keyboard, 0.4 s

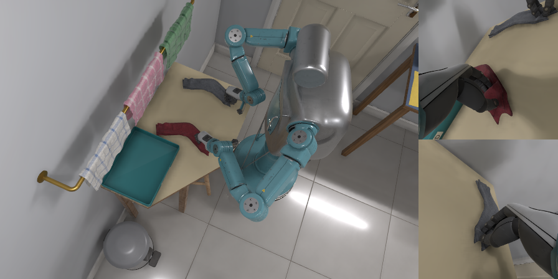R 235 1396 831, -7 99 8, -65 -10 75, 5, tips 15 36 125, 21 55 126, 4 57 126. L 109 1395 581, -2 100 3, 65 4 -76, 30, tips 15 -27 124, 21 -73 125, 4 -71 125. Base. Camera 2213, 9 91 40, 100 -10 0

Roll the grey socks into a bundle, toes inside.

R> a2 r1 w2 x4 thumb 0 7 0 index 0 -5 -1 middle 0 -6 0
